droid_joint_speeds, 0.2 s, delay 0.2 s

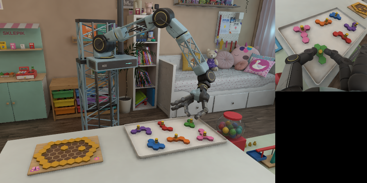R joints -28 64 6 82 115 -66 44, 790 213 61, 32 -71 -63, -86 -50 13, 20, tips 0 -24 175, 30 124 158, 0 19 177, -30 124 158. Torso joints 549. Camera 1459 -605 541, -79 52 -32, 54 84 2

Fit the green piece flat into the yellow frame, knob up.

[0.00, 0.01, 0.00, 0.00, -0.01, 0.01, 0.01, 0.93, 0.000, -0.001, -0.002, 0.000, 0.000, 0.000, 0.000, -0.014, 0.000, 0.000, 0.000, 0.000, 0.000]
